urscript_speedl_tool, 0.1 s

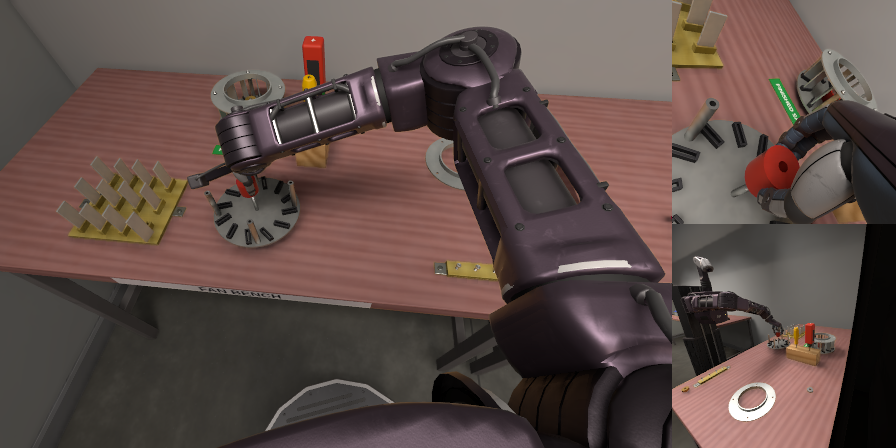R -166 449 388, 0 100 0, -41 0 91, 26, tips 13 21 104, 20 61 105, 5 59 105, -8 35 47, -18 35 43. Base. Head -14 56. Camera 551, 0 83 55, 100 0 0

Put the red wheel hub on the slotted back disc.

speedl(in_tool([-0.005, 0.003, 0.021, 0.00, 0.00, 0.00]), a=5)
rq_move(218)
set_thumb([0.000, 0.000, 0.000])
set_index([0.000, 0.000, 0.000])
set_middle([0.000, 0.000, 0.000])
set_ring([0.000, 0.000, 0.000])
set_little([0.000, 0.000, 0.000])
set_base([0.000, 0.000, 0.00])
set_head([0.00, 0.00])
